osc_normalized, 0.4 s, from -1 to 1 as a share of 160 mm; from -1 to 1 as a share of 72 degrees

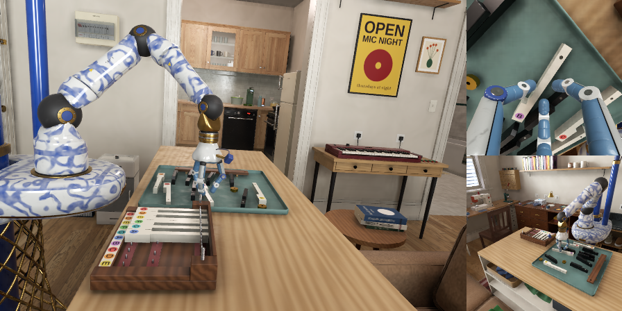R 485 -33 897, 0 -1 -100, -99 -17 0, 29, tips 0 -23 147, 19 11 147, -20 11 146. Base. Camera 431 -933 1209, 14 97 -22, 99 -13 8

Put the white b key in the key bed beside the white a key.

[0.003, -0.001, -0.064, 0.000, 0.000, 0.000, 0.58, 0.000, 0.000, 0.000, 0.000, 0.000, 0.000, 0.000, 0.000, 0.000, 0.000, 0.000, 0.000]
